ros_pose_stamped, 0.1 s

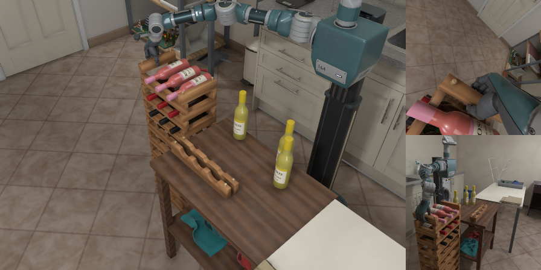R 401 -749 182, -4 30 -95, -4 -95 -30, 23, tips 13 30 125, 25 67 124, 4 68 123, -12 76 122, -27 77 109. Base. Camera 1253 636 1146, -48 -57 -67, -76 65 -1
pose: {position: {x: 0.4012, y: -0.7489, z: 0.1822}, orientation: {x: -0.988, y: 0.018, z: 0.021, w: 0.154}}
gripper: {position: 0.0228}
thumb: {thumb_x: 0.0130, thumb_y: 0.0300, thumb_z: 0.1247}
index: {index_x: 0.0246, index_y: 0.0675, index_z: 0.1242}
middle: {middle_x: 0.0037, middle_y: 0.0681, middle_z: 0.1235}
ring: {ring_x: -0.0124, ring_y: 0.0755, ring_z: 0.1215}
little: {little_x: -0.0274, little_y: 0.0772, little_z: 0.1091}
base: {forward: 0.0000, left: 0.0000, turn_left: 0.000}

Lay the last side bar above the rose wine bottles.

pose: {position: {x: 0.4004, y: -0.7486, z: 0.1784}, orientation: {x: -0.987, y: 0.018, z: 0.024, w: 0.157}}
gripper: {position: 0.0082}
thumb: {thumb_x: 0.0155, thumb_y: 0.0513, thumb_z: 0.1179}
index: {index_x: 0.0233, index_y: 0.0591, index_z: 0.1219}
middle: {middle_x: 0.0039, middle_y: 0.0602, middle_z: 0.1215}
ring: {ring_x: -0.0124, ring_y: 0.0748, ring_z: 0.1215}
little: {little_x: -0.0273, little_y: 0.0773, little_z: 0.1091}
base: {forward: 0.0000, left: 0.0001, turn_left: 0.000}
